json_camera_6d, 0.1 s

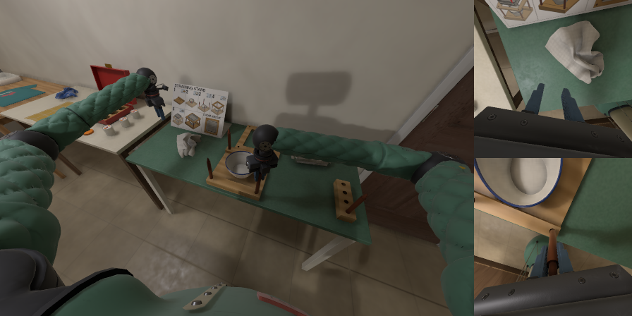R 94 82 663, 0 70 71, 97 -18 18, 17. L -436 -240 909, 0 70 71, 72 50 -48, 35. Base. Camera 682, 0 -70 -71
{"right": {"position": [0.094, 0.082, 0.663], "rotation": [-0.254, -0.686, 0.682, 0.967, -0.181, 0.177], "gripper": 0.017}, "left": {"position": [-0.436, -0.240, 0.909], "rotation": [0.694, -0.511, 0.508, 0.720, 0.496, -0.485], "gripper": 0.035}, "base": [0.000, 0.000, 0.000]}

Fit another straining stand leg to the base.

{"right": {"position": [0.094, 0.092, 0.673], "rotation": [-0.253, -0.687, 0.681, 0.967, -0.181, 0.178], "gripper": 0.000}, "left": {"position": [-0.436, -0.240, 0.909], "rotation": [0.694, -0.510, 0.509, 0.720, 0.496, -0.485], "gripper": 0.035}, "base": [0.000, 0.000, 0.000]}
